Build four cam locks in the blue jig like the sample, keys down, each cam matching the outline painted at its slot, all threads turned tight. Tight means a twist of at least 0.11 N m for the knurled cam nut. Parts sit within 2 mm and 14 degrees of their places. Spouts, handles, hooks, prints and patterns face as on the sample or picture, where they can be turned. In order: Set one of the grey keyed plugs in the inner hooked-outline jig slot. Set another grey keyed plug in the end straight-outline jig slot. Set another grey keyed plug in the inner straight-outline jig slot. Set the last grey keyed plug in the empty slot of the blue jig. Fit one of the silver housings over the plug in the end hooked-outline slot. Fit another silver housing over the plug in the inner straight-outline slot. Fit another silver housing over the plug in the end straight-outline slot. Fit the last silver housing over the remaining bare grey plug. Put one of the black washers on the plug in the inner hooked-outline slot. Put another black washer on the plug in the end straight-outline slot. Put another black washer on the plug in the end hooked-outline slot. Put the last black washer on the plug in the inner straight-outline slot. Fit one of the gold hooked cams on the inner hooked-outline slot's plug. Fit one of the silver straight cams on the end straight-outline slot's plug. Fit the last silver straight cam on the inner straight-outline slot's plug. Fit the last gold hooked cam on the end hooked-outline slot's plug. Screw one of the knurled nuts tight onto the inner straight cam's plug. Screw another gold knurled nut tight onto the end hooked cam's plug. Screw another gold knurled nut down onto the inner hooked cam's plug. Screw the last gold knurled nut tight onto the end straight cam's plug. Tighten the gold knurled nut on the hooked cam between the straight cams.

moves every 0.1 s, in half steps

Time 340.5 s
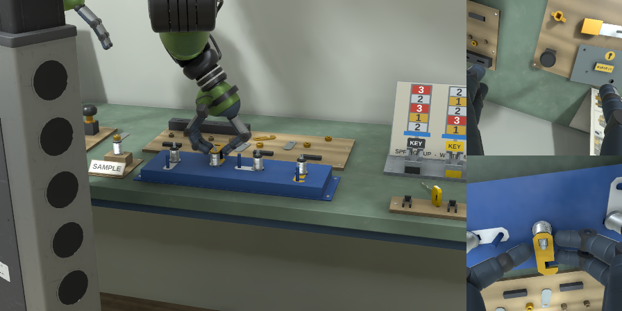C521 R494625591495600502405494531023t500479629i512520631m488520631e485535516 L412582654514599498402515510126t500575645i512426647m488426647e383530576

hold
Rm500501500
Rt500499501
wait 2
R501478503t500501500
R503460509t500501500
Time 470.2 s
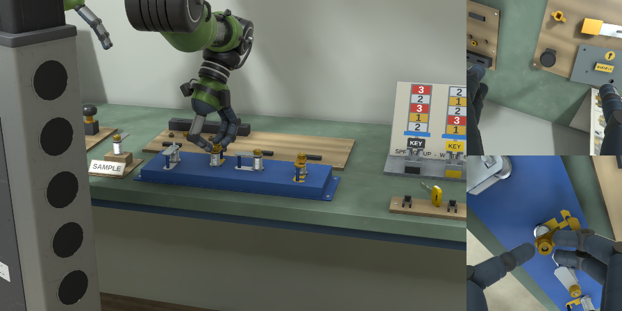C521 R493622589505600506565492576018t500482630i512517631m488517631e478536521 L412582654514599498402515510126t500575645i512426647m488426647e383530576

R501498498497346501500
R501498496497346501500
R502498497498346499500
R502500497498344499500
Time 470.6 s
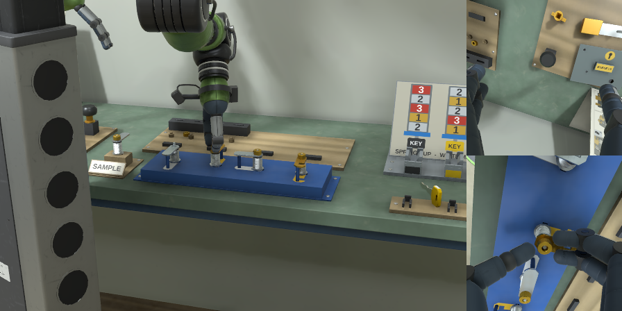C521 R494622589498600507478492597018t500482630i512517631m488517631e481536522 L412582654514599498402515510126t500575645i512426647m488426647e383530576

R501500498498344499500
R503498499498344499500
R503498499498344499500
R503498499499344497500
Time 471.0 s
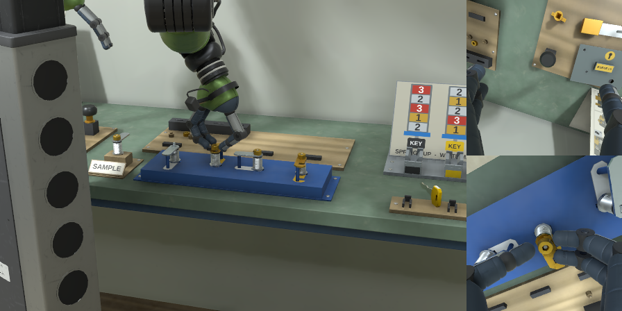C521 R494622589494600504414493550018t500482630i512517631m488517631e484535516 L412582654514599498402515510126t500575645i512426647m488426647e383530576

R502498501501344498500
R500500500501346498500
R500500500501346498500
R500500500501352498500
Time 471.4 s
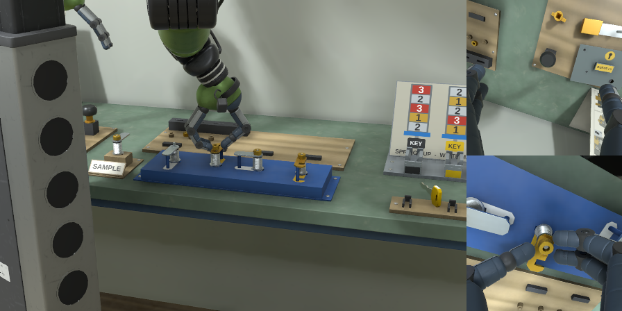C521 R494622589493600498405492470018t500482630i512517631m488517631e486532507 L412582654514599498402515510126t500575645i512426647m488426647e383530576

R500498500501358498500
R500498500501370498500
R499498502503384499500
R501498503504408498500
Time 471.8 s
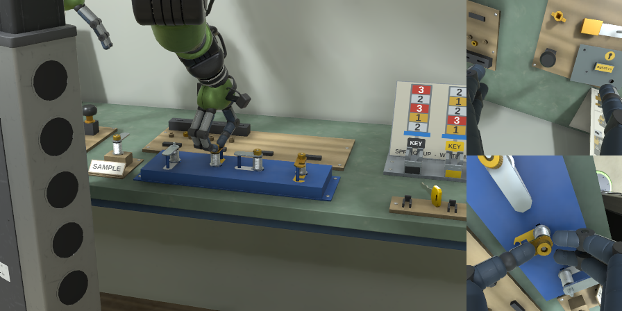C521 R493622589496600493445492417018t500482630i512517631m488517631e482530500 L412582654514599499402515510126t500575645i512426647m488426647e383530576

R502498504506442499500
hold
hold
R502500501500496500500
